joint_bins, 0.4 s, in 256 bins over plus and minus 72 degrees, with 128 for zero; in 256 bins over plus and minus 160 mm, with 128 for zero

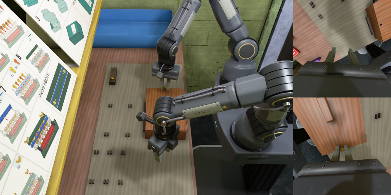R joints -1 33 22 115 -41 50 -24, 393 -107 104, 0 0 -100, 97 -25 0, 14. L joints 14 15 9 107 -26 60 -28, 412 293 179, 0 0 -100, -60 -80 0, 41. Torso joints 510. Base. Camera 454 840 1050, 2 -68 -73, -100 -2 0

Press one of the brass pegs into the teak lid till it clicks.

128 131 126 128 125 125 130 0 128 128 128 128 128 128 128 95 128 128 128 128
